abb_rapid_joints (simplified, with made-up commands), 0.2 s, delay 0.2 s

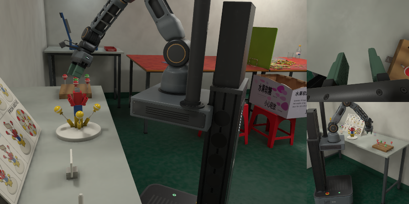R joints -6 25 114 47 36 82, 506 132 154, 18 45 -87, 92 -40 -1, 40. Torso joints 515. Base. Camera -281 1031 394, 38 -88 -30, -91 -41 5
MoveAbsJ [-6.5,25.1,113.8,47.1,35.7,82.3], v10, fine, tool0;
g_MoveTo 39.6;
Set_torso [515.5];
Set_base [0.0,0.0,0.0];

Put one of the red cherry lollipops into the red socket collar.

MoveAbsJ [1.6,32.3,103.9,42.7,31.4,98.2], v300, fine, tool0;
